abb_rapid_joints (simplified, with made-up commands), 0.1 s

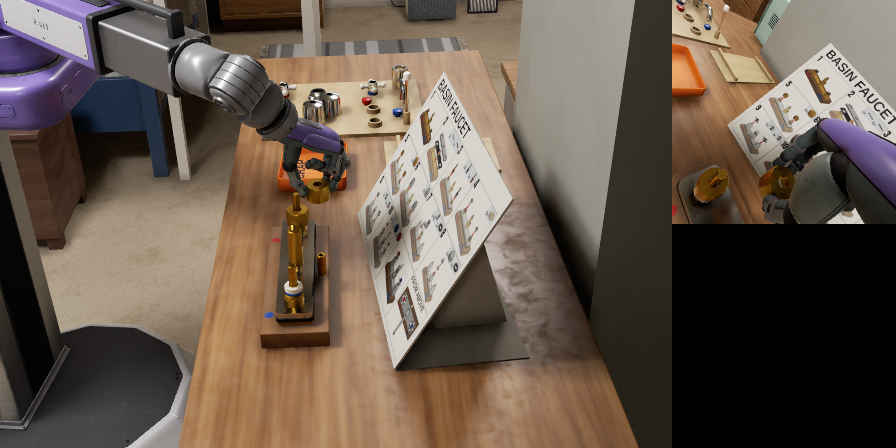R joints 37 89 154 37 -77 -76, 647 -304 155, 2 0 -100, 83 56 2, 29, tips 15 25 122, 24 68 123, 6 70 123, -8 28 64, -17 31 57. Torso joints 708. Camera 832 -1480 824, -11 84 -53, 99 11 -4
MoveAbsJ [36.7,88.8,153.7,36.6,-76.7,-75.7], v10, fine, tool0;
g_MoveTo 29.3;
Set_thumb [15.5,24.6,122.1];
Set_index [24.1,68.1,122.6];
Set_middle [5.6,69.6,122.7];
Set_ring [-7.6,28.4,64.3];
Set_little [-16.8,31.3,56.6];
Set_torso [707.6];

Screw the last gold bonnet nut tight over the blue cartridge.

MoveAbsJ [41.0,89.5,200.0,37.7,-84.5,-85.2], v1500, fine, tool0;
g_MoveTo 14.8;
Set_thumb [17.0,41.9,117.4];
Set_index [23.0,59.9,120.8];
Set_middle [6.1,60.4,119.6];
Set_ring [-7.9,28.5,63.5];
Set_little [-16.2,31.1,57.7];
